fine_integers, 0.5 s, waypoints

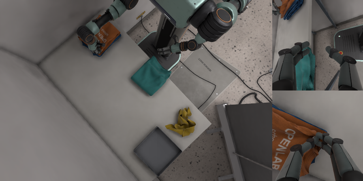R 419 -191 79, -6 13 -99, 82 57 2, 0, tips 0 -6 145, 12 3 147, -12 -1 145. L 98 93 45, 49 -55 -68, -79 6 -62, 43, tips 0 31 146, 12 -30 147, -12 -30 146. Base. Camera 513 274 1322, -7 -7 -99, -74 68 0
41858,-19065,7873,-13991,-26845,-1290,0,0,-582,14532,1151,315,14675,-1152,-58,14465,9846,9336,4486,-17156,22419,-12389,4343,0,3066,14588,1152,-2992,14669,-1151,-2983,14648,0,0,0

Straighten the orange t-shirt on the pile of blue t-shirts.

42377,-18605,8088,-14003,-26851,-1299,0,0,2241,12648,1151,-1881,13383,-1152,-1719,13477,9829,9313,4489,-17138,22413,-12388,4367,0,3097,14594,1151,-2982,14695,-1152,-3046,14727,-3,13,1
